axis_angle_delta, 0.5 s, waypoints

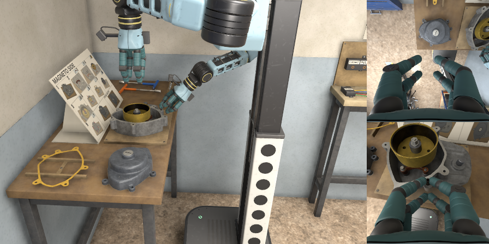R 306 -65 924, 70 13 -70, 17 -98 0, 2, tips 19 -9 131, 19 9 131, -19 6 130, -19 -5 130. L 345 318 1207, 0 0 -100, 0 -100 0, 23, tips 18 20 131, 19 -19 131, -19 -20 131, -19 20 131. Base. Camera 157 1164 1520, 5 -88 -47, -100 -6 0

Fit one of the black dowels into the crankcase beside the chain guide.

right position: 0.0 0.0 -0.4; gripper: 0.0; thumb: 0.0 1.0 -0.4; index: 0.0 -1.9 -1.0; middle: 0.0 -1.5 -0.8; ring: 0.0 1.5 -0.8
left position: 0.0 0.0 0.0; gripper: 2.3; thumb: 0.0 -0.1 0.0; index: 0.0 0.0 0.0; middle: 0.0 0.0 0.0; ring: 0.0 0.1 0.0
